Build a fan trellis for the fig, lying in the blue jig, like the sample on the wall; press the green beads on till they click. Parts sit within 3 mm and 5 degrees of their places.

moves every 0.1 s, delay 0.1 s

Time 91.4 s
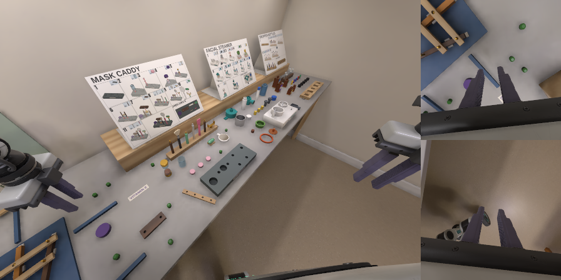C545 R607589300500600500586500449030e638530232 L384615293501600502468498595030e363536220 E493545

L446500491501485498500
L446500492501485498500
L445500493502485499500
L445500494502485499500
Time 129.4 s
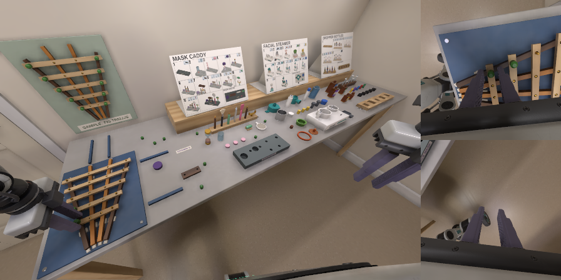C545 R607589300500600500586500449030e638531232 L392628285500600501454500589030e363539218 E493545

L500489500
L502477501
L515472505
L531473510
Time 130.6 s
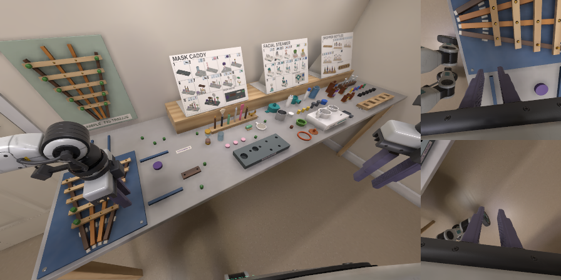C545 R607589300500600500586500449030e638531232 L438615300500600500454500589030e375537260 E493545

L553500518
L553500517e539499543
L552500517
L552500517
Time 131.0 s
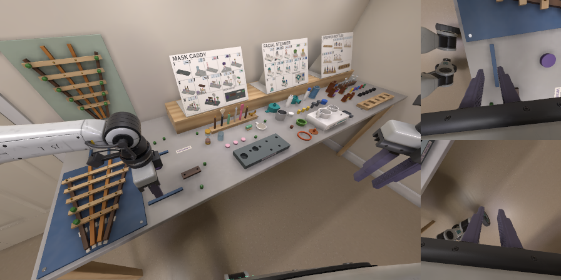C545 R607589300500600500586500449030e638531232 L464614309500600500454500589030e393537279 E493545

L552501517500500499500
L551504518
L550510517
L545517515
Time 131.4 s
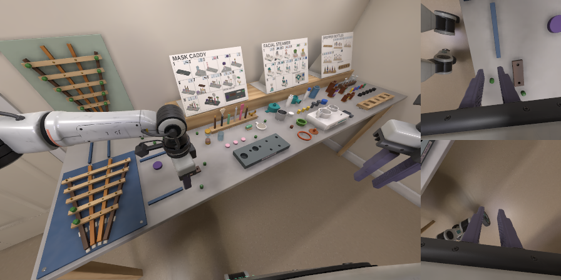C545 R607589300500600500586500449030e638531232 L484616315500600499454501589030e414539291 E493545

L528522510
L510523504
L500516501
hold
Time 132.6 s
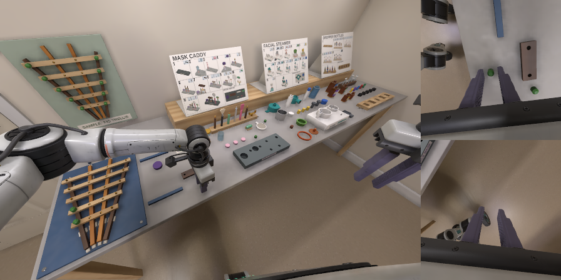C545 R607589300500600500586500449030e638531232 L491634319500600500454500589030e422549293 E493545

hold
L500500500500500500470
hold
hold
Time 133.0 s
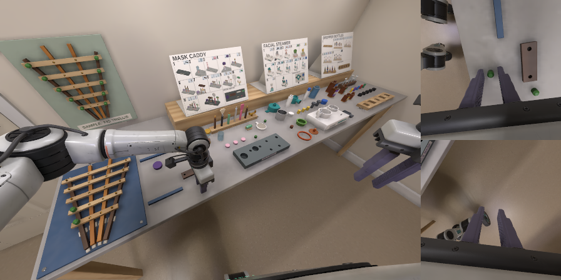C545 R607589300500600500586500449030e638531232 L491634319500600500454500589014e422549293 E493545

hold
hold
hold
L500489500
L499477500
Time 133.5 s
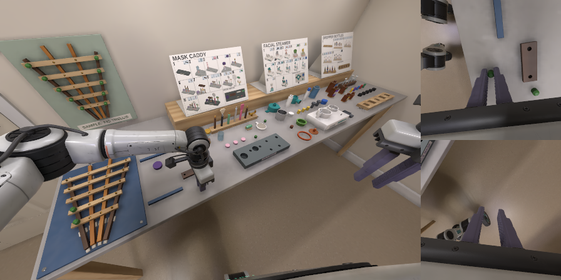C545 R607589300500600500586500449030e638531232 L491633319500600500454500589014e422548293 E493545

L489464499
L477457497
L459465495
L444479493e450482479
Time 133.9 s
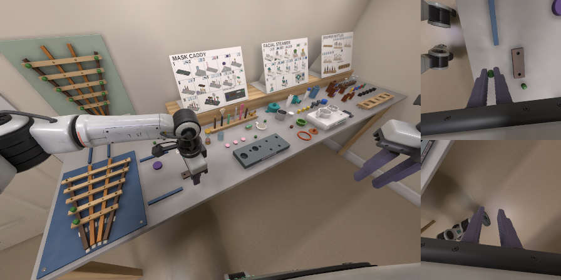C545 R607589300500600500586500449030e638531232 L481617318501600501454499589014e411540290 E493545

L436491492
L435497491
L435500491
L434501492
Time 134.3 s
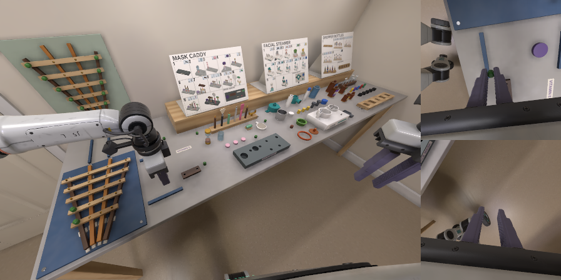C545 R607588300500600500586500449030e638531232 L453614314501600501454500589014e388537275 E493545

L434501492
L435501492
L435500492
L435500492e476497457
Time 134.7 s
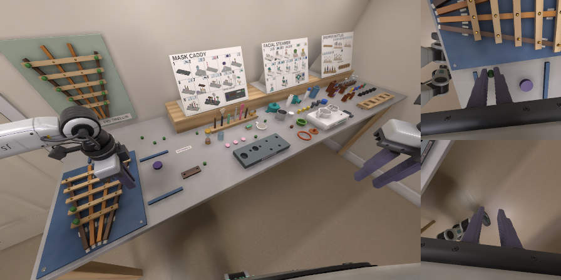C545 R607589300500600500586500449030e638531232 L424614310501600500454500589014e373537255 E493545

L435500492e481496459
L435500492
L435501492
L436503492
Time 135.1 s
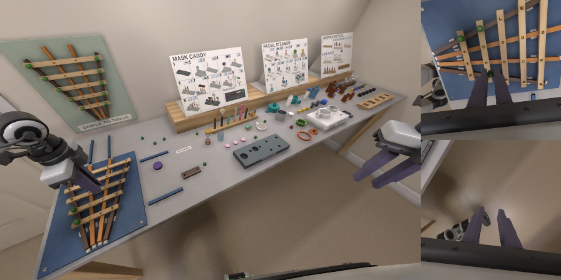C545 R607589300500600500586500449030e638531232 L392615306501600500454500589014e366537238 E493545

L440509492
L449515494
L469519497
L489520499
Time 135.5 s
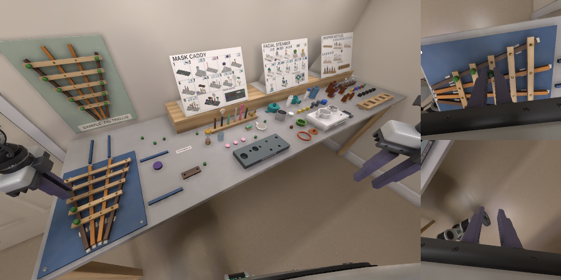C545 R607589300500600500586500449030e638531232 L374621304501600500454501589014e365538231 E493545

L498513500
hold
hold
hold
L501501499
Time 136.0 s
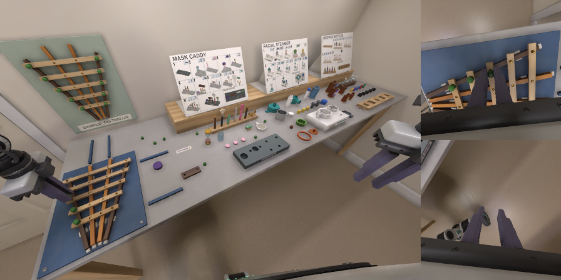C545 R607589300500600500586500449030e638531232 L374624304500600500454500589014e365539231 E493545

L501503499
L500504499
L500504500
L500504500
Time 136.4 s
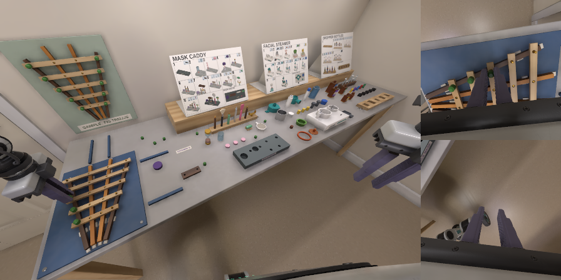C545 R607589300500600500586500449030e638531232 L374625304500600500454500589014e365539231 E493545

L500504500
L500504500
L500504500
hold
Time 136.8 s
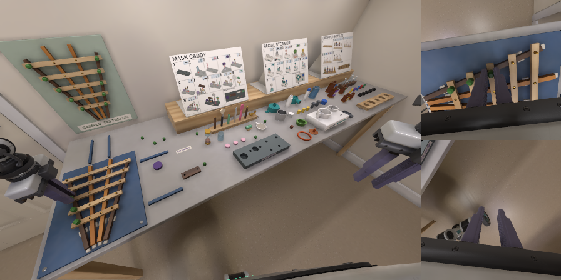C545 R607589300500600500586500449030e638531232 L374627303500600500454500589014e365540232 E493545

hold
hold
L501502500
L501505500
L500506500
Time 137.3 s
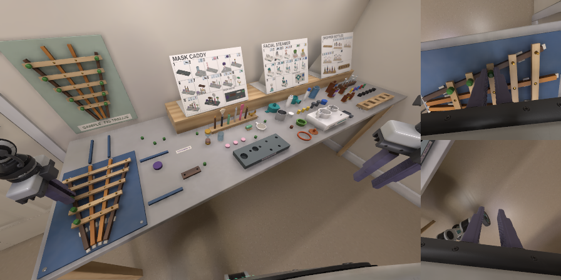C545 R607589301500600500586500449030e638531232 L374628304500600500454500589014e365540232 E493545

L500507500500500500500
hold
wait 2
L501503500
L501500500
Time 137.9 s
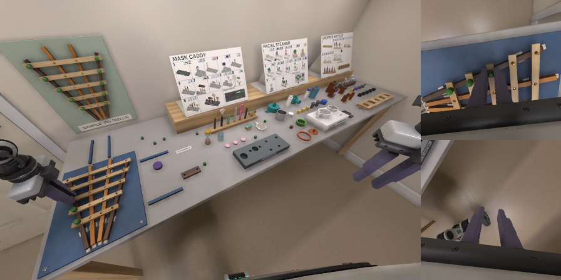C545 R607589301500600500586500449030e638531232 L374628304500600500454500589014e364540232 E493545

L501498500
L501497500
hold
hold
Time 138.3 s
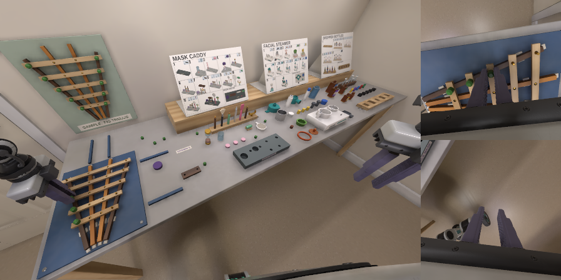C545 R607589300500600500586500449030e638531232 L374627304500600500454500589014e365540232 E493545

L500499500
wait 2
L500501500
L500503500500500500516
hold
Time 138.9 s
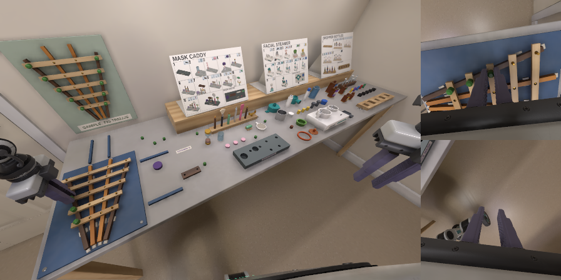C545 R607589300500600500586500449030e638531232 L374628304500600500454500589014e365540232 E493545

hold
hold
hold
hold
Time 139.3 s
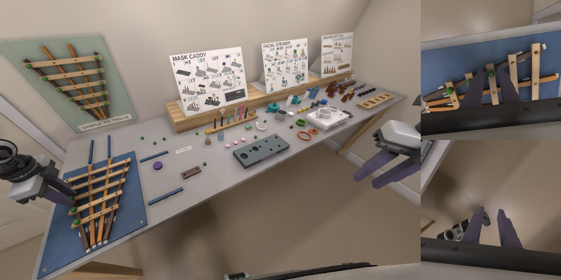C545 R607589300500600500586500449030e638531232 L374628304500600500454500589030e365540232 E493545

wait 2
L500489500
L503477501
L519471506
L537472513e502492517
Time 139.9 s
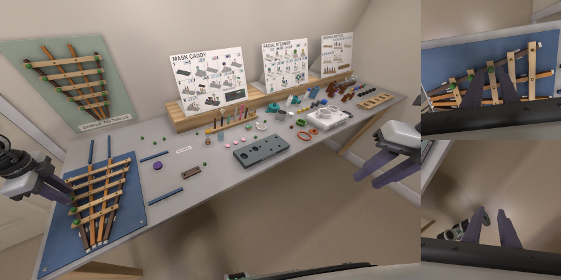C545 R607589301500600500586500449030e638531232 L377620305500600501454499589030e365539232 E493545

L551482519e505493529
L559492521e510496538
L563498521e514499543
L564499523e519499546
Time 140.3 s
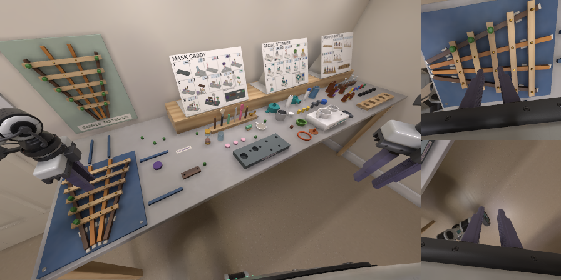C545 R607589300500600500586500449030e638531232 L405614315499600500454500589030e369536247 E493545

L564501523e523500547
L564501522
L564500522
L564500522
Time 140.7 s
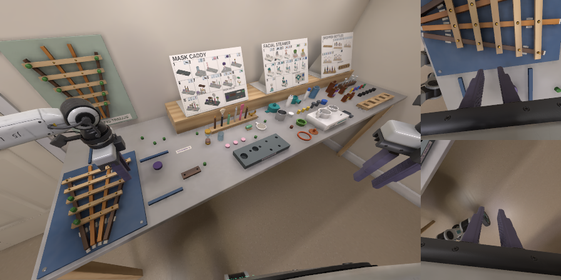C545 R607589300500600500586500449030e638531232 L430615323499600500454500589030e381537268 E493545

L563500523
L563500523
L563500522e549498535
L563500523e553499530
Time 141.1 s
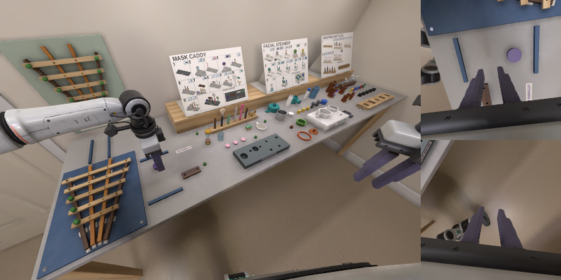C545 R607589300500600500586500449030e638531232 L458614333500600499454500589030e402537285 E493545

L563500523
L563503522
L559510521
L552517519
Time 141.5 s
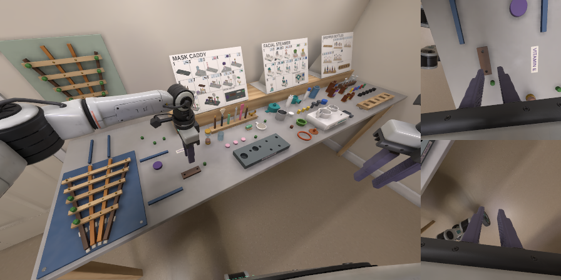C545 R607589300500600500586500449030e638531232 L488617344500600499454501589030e429540295 E493545

L532523512
L511524506
L500516503
hold
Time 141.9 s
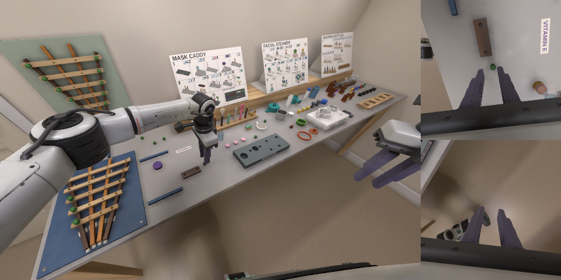C545 R607589300500600500586500449030e638531232 L494625346500600500454500589030e440545296 E493545

hold
hold
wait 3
L499500501
hold
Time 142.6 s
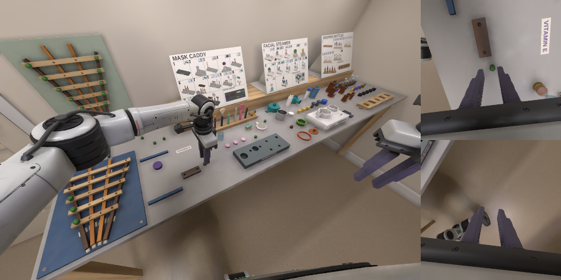C545 R607589300500600500586500449030e638531232 L494625346500600500454500589030e439545296 E493545

hold
hold
L499509501
L499518502
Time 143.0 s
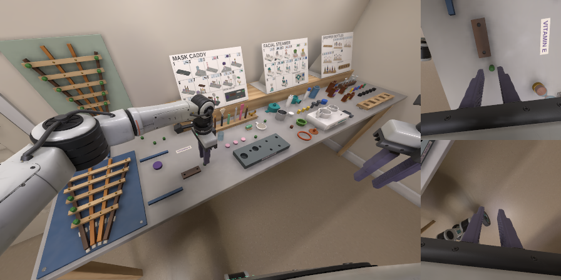C545 R607589300500600500586500449030e638531232 L493626347500600500454500589030e440546296 E493545

L500522502
L500520501
L500512500
hold
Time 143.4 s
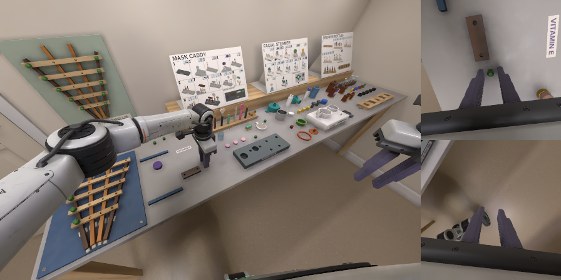C545 R607589300500600500586500449030e638531232 L493634347500600500454500589030e442550295 E493545

hold
L500500500500500500470
hold
hold
hold
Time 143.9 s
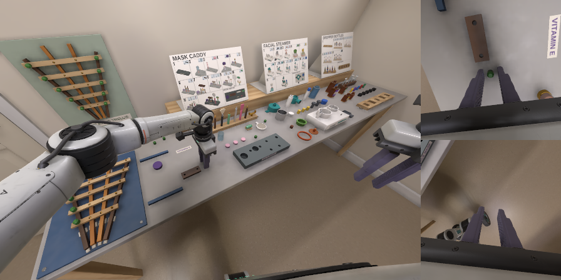C545 R607589300500600500586500449030e638531232 L493634347500600500454500589014e442550295 E493545

hold
hold
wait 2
L500489500
L498477499
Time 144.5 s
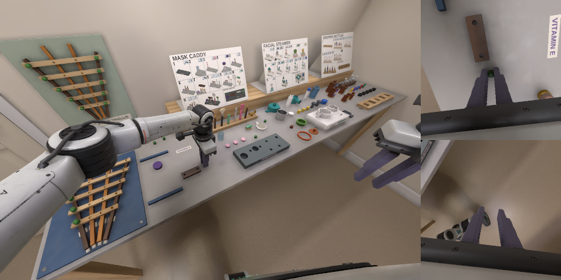C545 R607589300500600500586500449030e638531232 L493633347500600500454500589014e441549295 E493545

L489463497
L478457494
L461465490
L445479486
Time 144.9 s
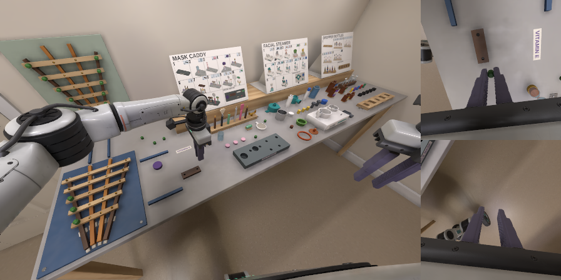C545 R607589300500600500586500449030e638531232 L483617345500600501454499589014e427540295 E493545

L438491484
L436497483
L436500482
L436500483
